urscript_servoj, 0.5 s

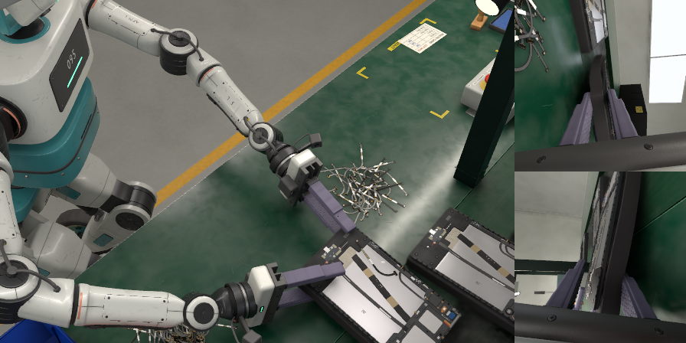R joints 81 64 -102 77 -144 -16 143, 708 -350 819, 88 44 -18, -18 -5 -98, 51. L joints 79 -15 -98 30 -38 1 39, 730 -238 821, 67 -71 -21, 17 -12 98, 26. Torso joints 172. Camera 637 -953 1783, -7 66 -75, 99 10 -1
servoj([1.4208, 1.1128, -1.7806, 1.3432, -2.5171, -0.2817, 2.5041]) # right
rq_move(154) # right
servoj([1.3757, -0.2608, -1.7025, 0.5268, -0.6674, 0.0112, 0.6785]) # left
rq_move(202) # left
set_torso([0.172])

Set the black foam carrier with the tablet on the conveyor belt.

servoj([1.7474, 1.0331, -2.1707, 1.3465, -2.5593, -0.2042, 2.6828]) # right
rq_move(103) # right
servoj([1.6218, -0.2843, -2.2383, 0.6354, -0.4341, 0.0291, 1.0358]) # left
rq_move(102) # left
